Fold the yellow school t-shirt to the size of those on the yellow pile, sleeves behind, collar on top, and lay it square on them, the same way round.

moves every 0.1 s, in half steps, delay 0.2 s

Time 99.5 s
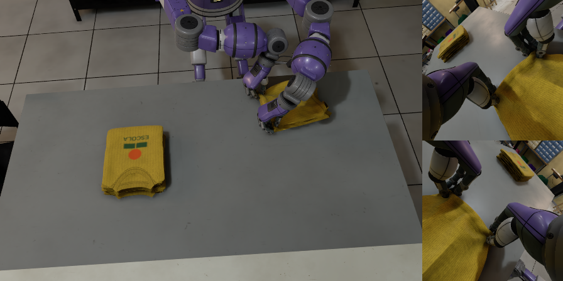C555 R522807508512599507415514449002t516534625i521552626m506551627r487547622e465747525 L531807474514599500599486501002t516468624i521450626m506451625r487453622e571748540

hold
Ri497472485
Rm503483490 Lt505455476m501515492
hold
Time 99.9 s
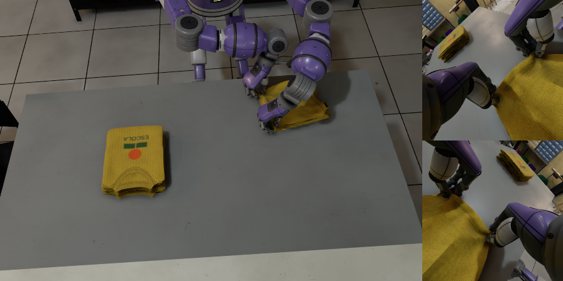C555 R522807508512599507415514449001t515535625i522552626m502551627r487547622e465747525 L531807474514599500599486501002t516467624i522450626m504451626r487453622e571748540

Rt506546474
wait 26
R500502500 L501504502
R500498500 L501500502
R500490500 L501494502
R500480500 L502484499
R500472500 L502474499
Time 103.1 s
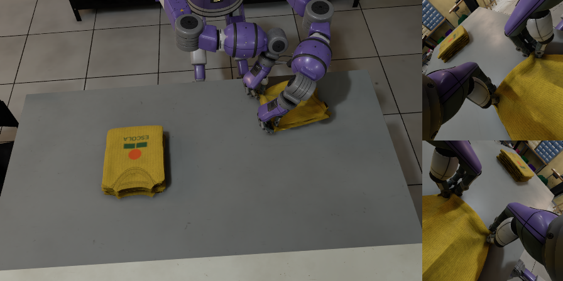C555 R522805508512599507415514449001t515535625i522553626m502551627r487547622e465746525 L531805474514599500599486501002t516467624i522449626m504451626r487453622e571748540

R500466500 L502466499
R502464499 L503462500e506474501
R503462500e506472501 L503462500e506468501
R503462500500500503500e507460502 L506460501500498500500e504466502
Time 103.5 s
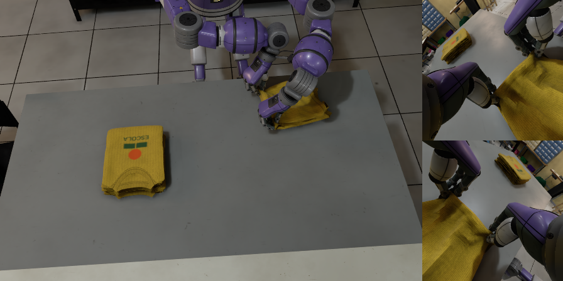C555 R522799508512599507415514449001t515535625i522553626m502551627r487547622e464742525 L532799474514599500599486501002t516467624i522450626m504451626r487453622e572744540

R504462499e508462504 L506460501501498502500e502468503
R507462500500498503500 L507460500500498503500e505474504
R506462501500496503500 L510464500500496503500e509474508
R507462500497496502500e508470507 L511462502501496504500
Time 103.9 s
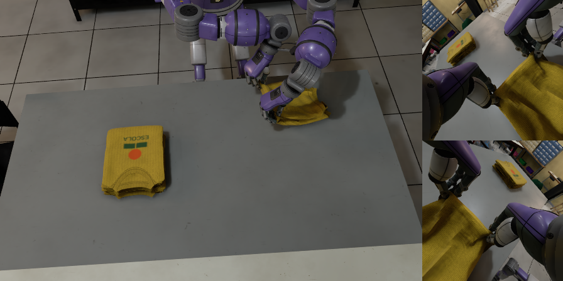C555 R523791508510599507415512449001t515535625i522553626m502551627r487547622e466735526 L533791474513599500599487502002t516467624i522450626m504451626r487453622e573738540

R507466500497496502500e512464509 L511466502501496504500
R504472499498496504500e509470508 L510472500500496503500
R504476499e508478507 L509476498500498503500
R503486500498498501500 L506486501500498503500
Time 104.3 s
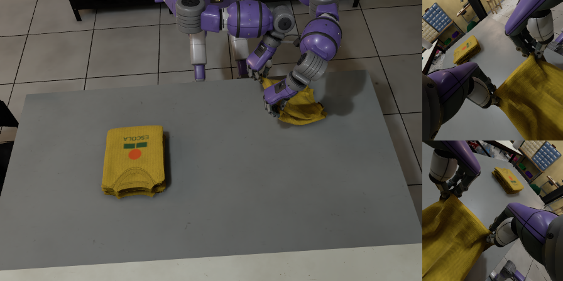C555 R524783508508600505416509446001t515536625i522553626m502551627r487547622e468728527 L535783474510599501599490505002t516467624i522449626m504451626r487453622e575734542

R503492500 L503492500
hold
hold
hold
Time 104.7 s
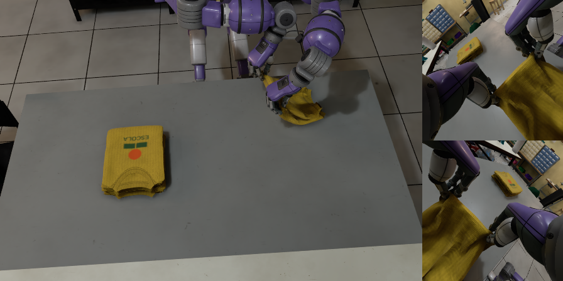C555 R525781508507600504417509445001t515536625i522553626m502551627r487547622e469726528 L536781474509600501599491506002t516467624i522449626m504451626r487453622e576733542

hold
R500498500 L502498499
R500496500 L503496500
R502492499501498502500 L503494500500498503500
R502490499500498503500 L506490501
R503486500498498501500 L507486500
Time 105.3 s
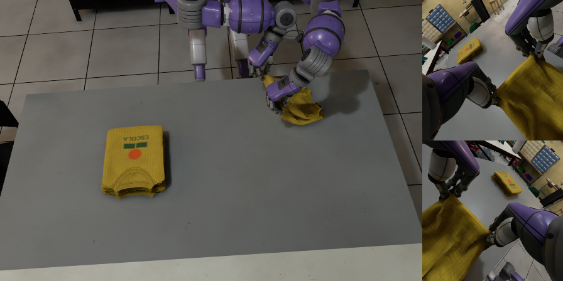C555 R525780508507600505417509445001t515536625i522553626m502551627r487547622e469726528 L536780474509600501599491506002t516467624i522449626m504451626r487453622e576733542

R503482500498498501500 L507482500500498503500
R502480499497496502500 L508480501500496503500
R503476500498496504500 L511476502500494503500
R504472499498494504500 L513472500501494504500
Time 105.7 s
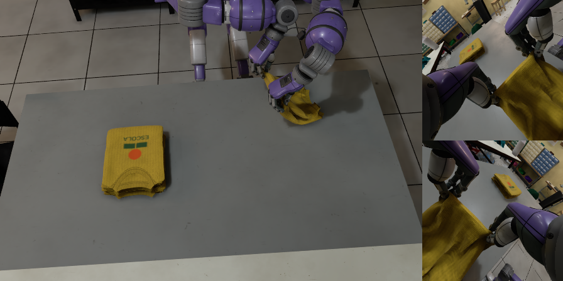C555 R525777508506600504418507443001t515536625i522553626m502551627r487547622e470724529 L538777474506600500599494508002t516467624i522449626m504451626r487453622e577732543

R505470496498494504500 L514470502499494506500
R503468498498494504500 L516468501499494506500
R503466498495492504500 L516464501499494506500
R504464495495490504500e504470512 L516462501499492506500e507480510
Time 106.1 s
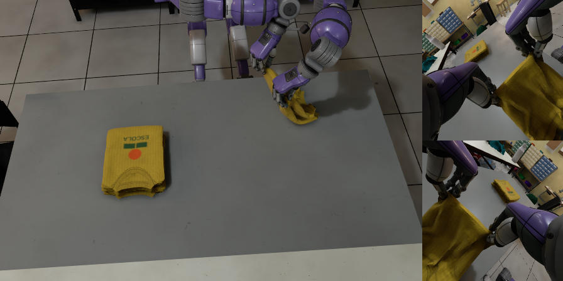C555 R526771507502600502420503440001t515536625i522553626m502551627r487547622e472720531 L541771475503600500599497513002t516467624i522449626m504451626r487453622e579730545

R504460495496490505500e507466515 L517462499499490506500
R504460495496490505500e505472514 L514462499499488506500
R504462495495490504500e501476512 L512462499499488506500
R504466495495488504500 L508464497498488507500
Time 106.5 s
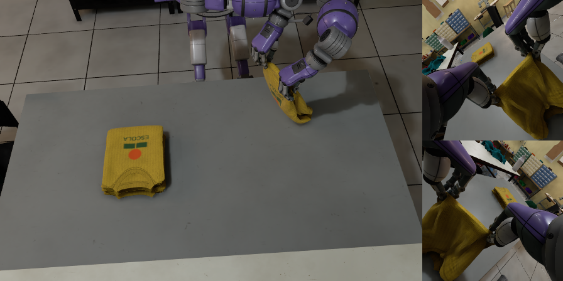C555 R527762506499600499425499434001t515536625i522553626m502551627r487547622e473713534 L544763475499600500598501519002t515467624i522449626m504451626r487453622e581726547

R502466493495486504500 L505466496498488507500
R500468490495486504500 L502468496499488506500
R496468488495486504500 L502470496498486504500m501516491
R493472488495486504500 L502472496498484504500
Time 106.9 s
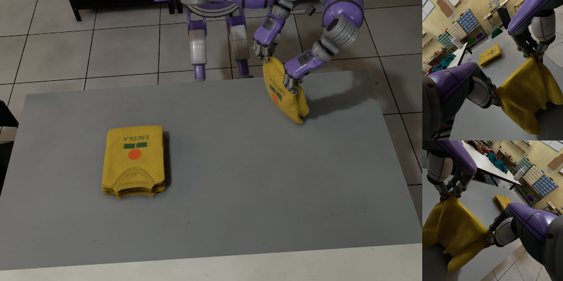C555 R527755504496600496432494427001t516536625i522553626m502551627r487547622e472709536 L545755474494600498596506528002t515467624i522449626m504451626r487453622e582724549

R491472484495484504500 L501470494498484507500
R487474483495484504500 L498472497496484505500
R484474482495484504500 L496474495498484504500
R481474482497484502500 L496474495498484504500
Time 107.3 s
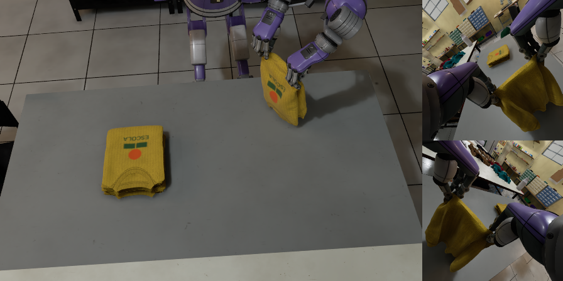C555 R526748501494599492441490420001t516536625i522553626m502551627r487547622e468705536 L545748473490599496591511539002t514467624i522449626m504450627r487453622e585722551

R480476480497482502500 L496476495498482504500
R476476478494482502500 L496478495496482505500
R476478478494482502500 L496480495496482505500e511488514
R475480477497482502500 L496480495498482504500e508486514
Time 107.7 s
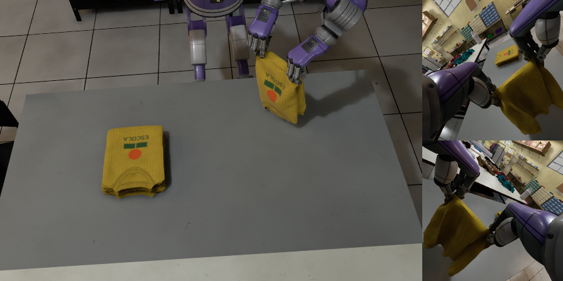C555 R520742496493599487453485413001t516536625i522554626m502550627r487547622e461702535 L544742472488599492584515552002t514466624i522449626m504450627r487453622e586720553

R475482477497482502500 L494480495498482504500e506486511
R476484475496482501500 L495484494498482504500
R476484475496484501500 L495484494497482502500
R476486475496484501500 L495486494495482504500
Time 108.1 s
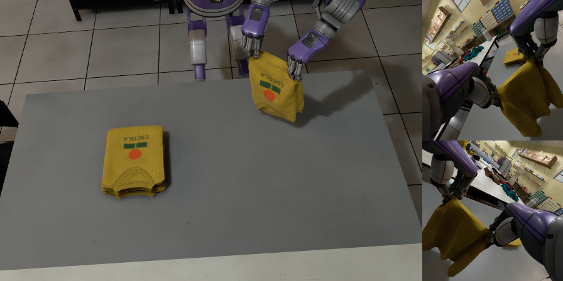C555 R516739491493598484465482408000t517537625i522554627m502550627r487547622e452700534 L543738470486598489577518562001t513466624i522450626m504450627r487453622e588717556

R478488474496482501500 L492488493495484504500t508456476
R478490474496482501500 L492492493497484502500
R478492474496484501500 L491492492497482502500
R477492473494484502500 L490490490495482504500
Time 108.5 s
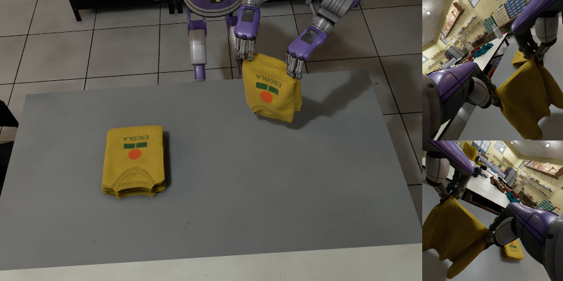C555 R511736486495598480477479405000t517537625i522554627m502550627r487547622e443700533 L542736469485598485568521571001t513466624i522450626m504450627r487453622e589716558

R477490470494482502500e460516490 L489490488495484504500
R477490470494484499500e460524488 L486492488497484502500
R476492468496484498500e460522490 L483492488497484502500
R475492467494482499500 L482492486495482504500
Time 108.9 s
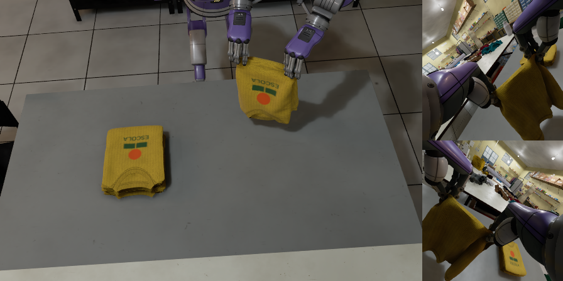C555 R505733478497597475491474404000t517537625i522554627m502550627r487547622e435703531 L539734466486597479556525579001t512466624i522450626m504450627r487453622e589713559

R475492467494484499500t504544474 L479492486495482504500e492496493
R473494465496484501500 L479492486496484501500e490504487
R472494463496484501500 L478494484496484501500e487500487
R472494463494484499500m503484491 L477494483494484502500e486494488
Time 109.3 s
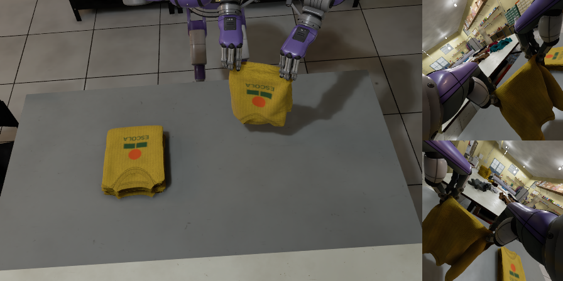C555 R500732472501596471502471404000t518537625i522554627m502550626r487547622e426706530 L535732463486596475546528584001t512466624i522450626m504449627r487453622e587712558

R473494465494484499500 L475494484494484502500e485496487
R474496462496484498500 L475494484497484502500e482500483
R475498464496484498500 L475496484497486502500e482496486
R476496465496486498500 L478498484496486501500e482490489
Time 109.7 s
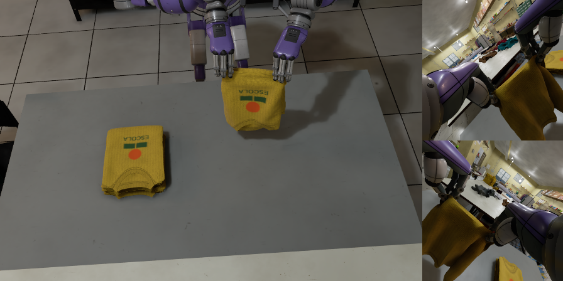C555 R494730464504595468514468406000t519537625i522554627m504549627r487547622e419709530 L530731459488595470535532588001t512466624i522450626m504449627r487453622e584712555

R478496471496488498500 L479498486496488501500
R479498473496488498500 L480498487496488501500
R482500473497490500500 L482498486497488500500
R485498477497492500500 L483498488497490500500
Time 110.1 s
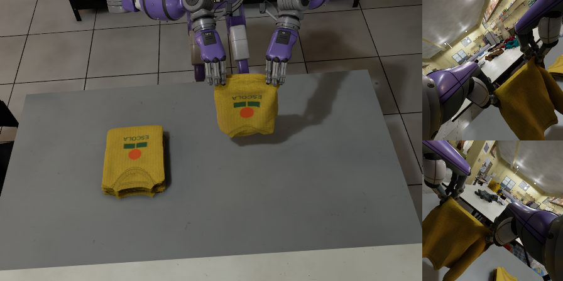C555 R489730456509594466524465410000t519537625i522554627m504549627r487547622e414713530 L524730455491594466524535590001t511465624i522450626m504449628r487453622e579710552

R485498481497492500500 L486500491498492501500
R487500483497492500500 L488500494498494501500
R489500483499494498500 L490498493497494500500
R492500486499496498500 L492498493
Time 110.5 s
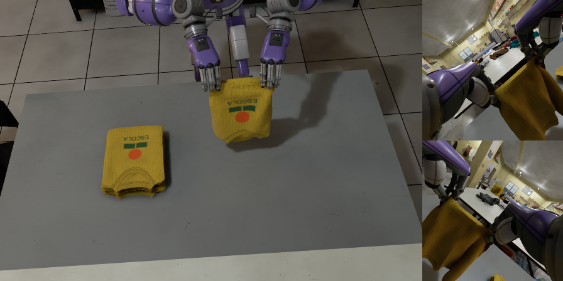C555 R486730451511593465529464412000t519537625i522554627m504549627r487547622e413715530 L522730453492593464519536591001t511465624i522450626m504449628r487453622e576709550

R494500492497496500500 L494500495500496500500
R496500495 L495500496e496512491
R498500497 Le501518492
R499500498
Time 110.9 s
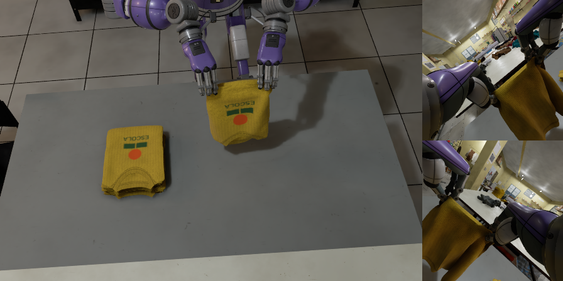C555 R484730449513593465532462413000t519537625i522554627m504549627r487547622e412716530 L520730452494593463516537591001t511465624i522450626m504449628r487453622e574709549

hold
hold
hold
hold
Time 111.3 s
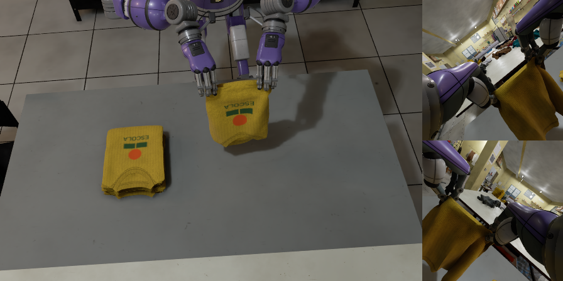C555 R484730449513593464532462413000t519537625i522554627m504549627r487547622e412716530 L520730452494593463516537592001t511465624i522450626m504449628r487453622e574710548

hold
hold
hold
hold
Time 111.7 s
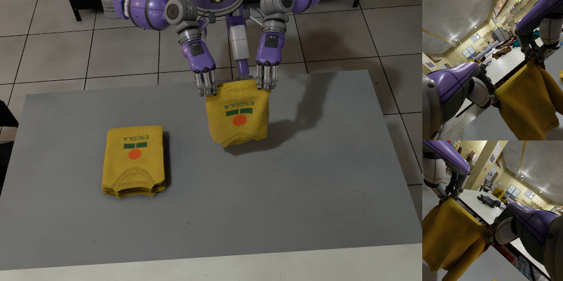C555 R484730449513593464532462413000t519537625i522554627m504549627r487547622e412716530 L520730452494593463516537592001t511465624i522450626m504449628r487453622e574710548

hold
hold
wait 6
B501496500
B502491499
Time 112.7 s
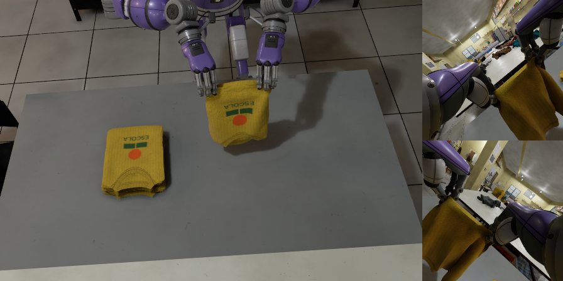C555 R484730449513593464532462413000t519537625i522554627m504549627r487547622e412716530 L520730452494593463516537592001t511465624i522450626m504449628r487453622e574710548

B502487498
B503483498
L498500501 B504478498
B504474498
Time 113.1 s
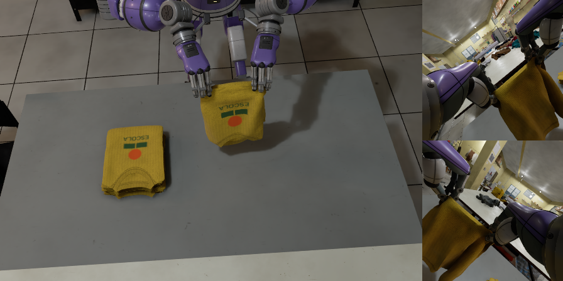C555 R478730447513593464532462413000t519537625i522554627m504549627r487547622e406716529 L514730450494593463516537591001t511465624i522450626m504449628r487453622e569710546

B504471497
B505469496
R500498500500498500500 B506466496
R499500498 B506465496
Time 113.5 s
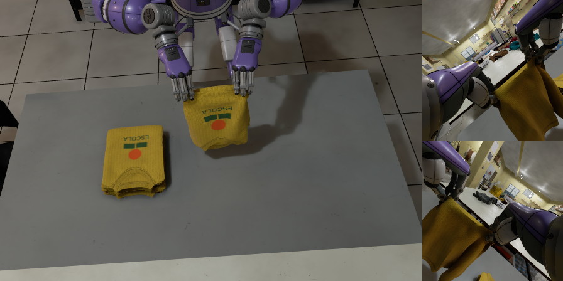C555 R462730444512593464531462413000t519537625i522554627m504549627r487547622e393716527 L498730446493593463517537591001t511465624i522450626m504449628r487453622e556710542

B506464496
B506464496
B506463497
B506464497
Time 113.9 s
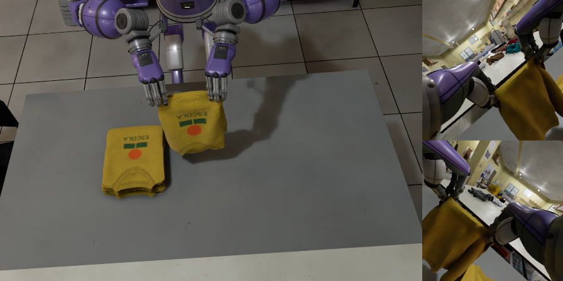C555 R447730440512593464531462413000t519537625i522554627m504549627r487547622e376716523 L482730442493593464518537591001t511465624i522450626m504449628r487453622e539710537

B506465496
B506467496
B505470497
B504473497
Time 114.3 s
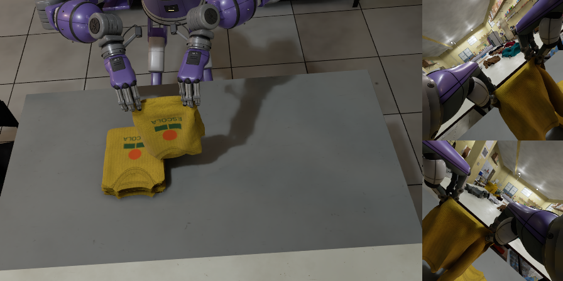C555 R429730436512593464530462412000t519537625i522554627m504549627r487547622e360716520 L465730438493593464519537591001t511465624i522450626m504449628r487453622e523710533

B504476497
B503480498
B503484499
B502489499
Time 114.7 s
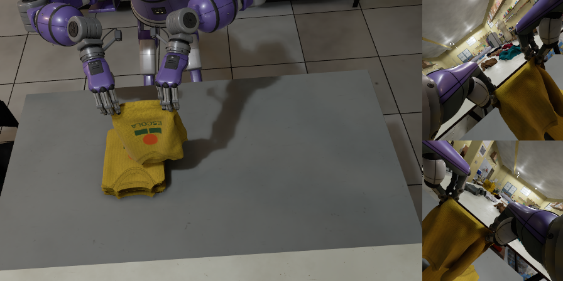C555 R417730434512593464529462412000t519537625i522554627m504549627r487547622e348716519 L452730436492593464520537591001t511465624i522450626m504449628r487453622e512710529

B501493499
hold
hold
hold
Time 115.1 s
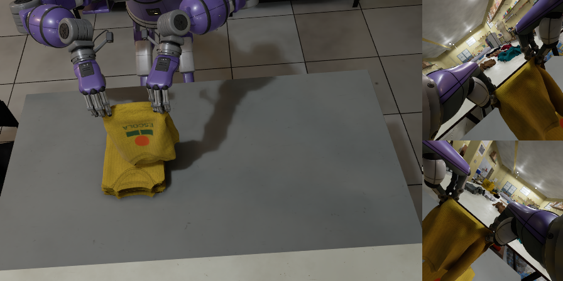C555 R413730433512593464529462412000t519537625i522554627m504549627r487547622e345716518 L449730435492593464520537591001t511465624i522450626m504449628r487453622e508710529

hold
hold
hold
hold
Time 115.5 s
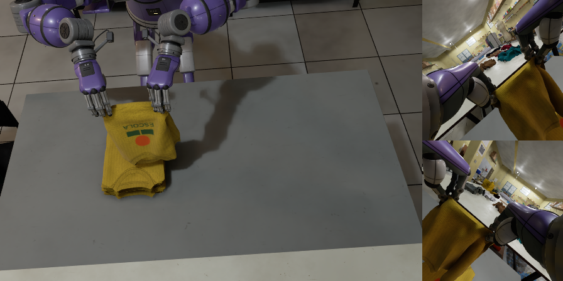C555 R414730433512593464529462412000t519537625i522554627m504549627r487547622e345716518 L449730435492593464520537591001t511465624i522450626m504449628r487453622e508710529

hold
hold
hold
hold
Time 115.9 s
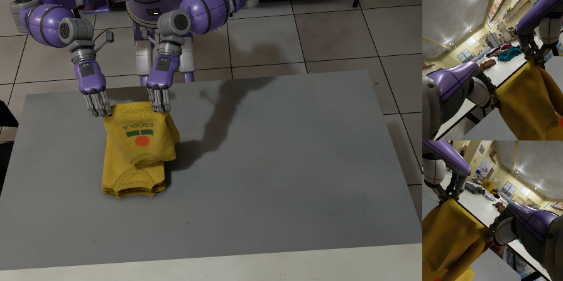C555 R414730433512593464529462412000t519537625i522554627m504549627r487547622e345716518 L449730435492593464520537591001t511465624i522450626m504449628r487453622e508710529

hold
hold
hold
hold
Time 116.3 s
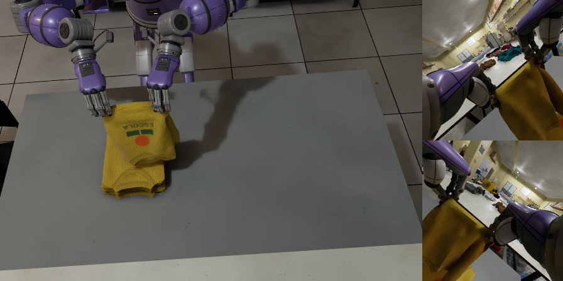C555 R414730433512593464529462412000t519537625i522554627m504549627r487547622e345716518 L449730435492593464520537591001t511465624i522450626m504449628r487453622e508710529

hold
hold
hold
hold
hold
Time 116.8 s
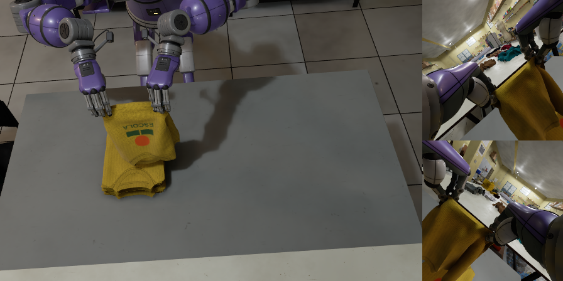C555 R414730433512593464529462412000t519537625i522554627m504549627r487547622e345716518 L449730435492593464520537591001t511465624i522450626m504449628r487453622e508710529

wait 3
R499500498 L499500498
R499500496 L499500496
R497500492497500500500 L497500492498500501500
R496500488 L496500488496500501500
R492500483497500500500 L493500485
R491500479496500498500 L491500479496500501500
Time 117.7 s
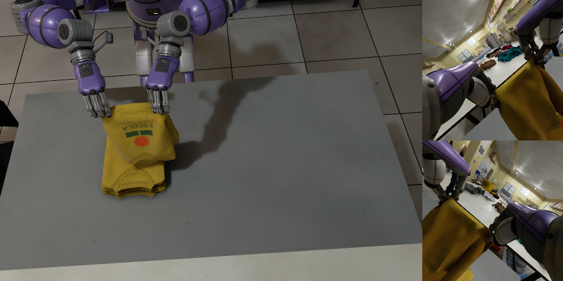C555 R413730431512592463529461412000t519537625i522554627m504549627r487547622e345716518 L448730433492592462520538590001t511465624i522450626m504449628r487453622e507711528

R489500476495500496500 L489500476494500502500
R489500473493500498500 L489500473493500500500
R489500468492500499500 L489500468491500502500
R488502464490500497500 L488500464491498502500
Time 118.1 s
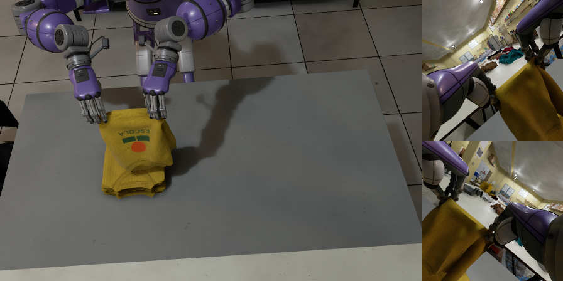C555 R411729426513590460528457414000t519537625i522554627m504549627r487547622e346718517 L446730428491591459520542589001t511465624i522450626m504449628r487453622e503712525

R485502461492500496500 L486502463490498503500
R484502459492500496500 L487502460490500503500
R487502460490500497500 L487500460490500503500
R488502461488500497500 L488500461488500501500e469508486
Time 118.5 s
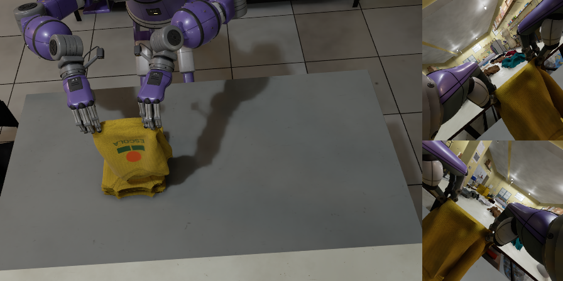C555 R407730416515587453527451417000t519538625i522555627m504549627r487547622e348721515 L443730418489587452518549585001t511465624i522450626m504449628r487453622e497715522

R488500461488500497500i496469484 L490502460488500501500e467508487
R487502460489500496500 L490502460490500503500
R488502458489500496500 L490502460488500504500
R491504459489500496500 L491504459487500503500
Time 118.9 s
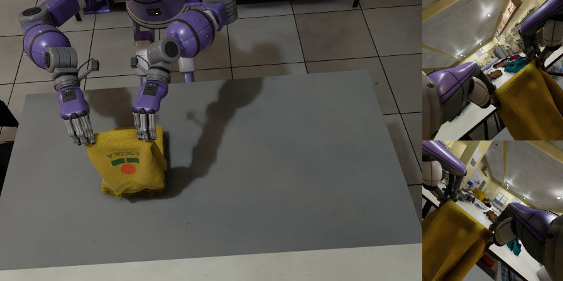C555 R405730408517583447526444421000t519538625i522555627m504549627r487547622e351724514 L440730410488583446518555582001t511465624i522450626m504448628r487453622e490717518

R492508456488500497500 L493506455486500501500
R492514453486500495500 L492514453485498504500
R492522453486502495500 L492520453485498504500
R493524458486502495500 L493524458487500503500
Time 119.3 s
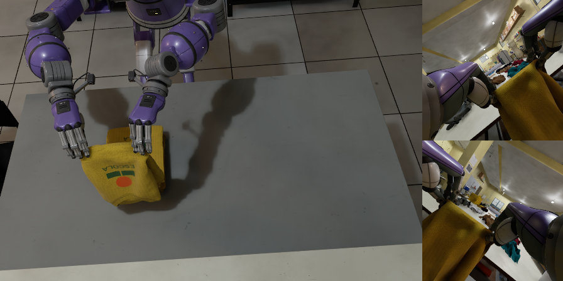C555 R403732398520578440524437426000t519538624i522555627m504549627r487547622e357727511 L438732400487577438516563576001t511465624i522450626m504448628r487453622e480723515

R494528469489500496500 L496528468488500501500
R495530481493500498500 L498530481
R498536491 L500536493
R500542500501500502500 L500542500503500500500
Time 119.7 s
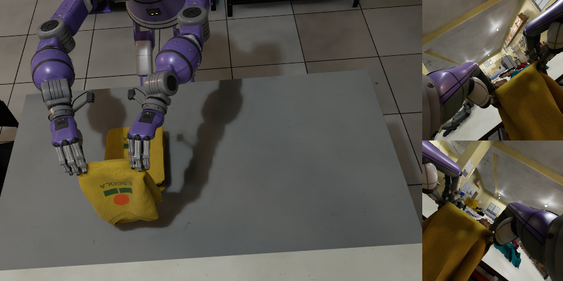C555 R402738391522572434522431431000t519538624i522555627m504549627r487547622e363733509 L437738393486572433515569571001t511465624i522450626m504448628r487453622e469730513

R500538503504500502500 L501540502
R501530504504500502500 L500530503504500499500
R500518507504500502500 L499516508
R498510511 L498510511503500500500
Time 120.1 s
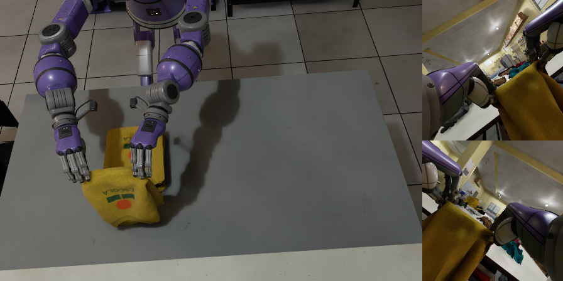C555 R402746391521574436523433430000t519538624i522555627m504549627r487547622e362736509 L437746393486574434515567572001t511465624i522450626m504448628r487453622e471733513

R498504514503500500500 L501504514503500500500e531484504
R498502517 L499502516e531484504
R498500514 L500500513502500499500
R500500507 L499502508
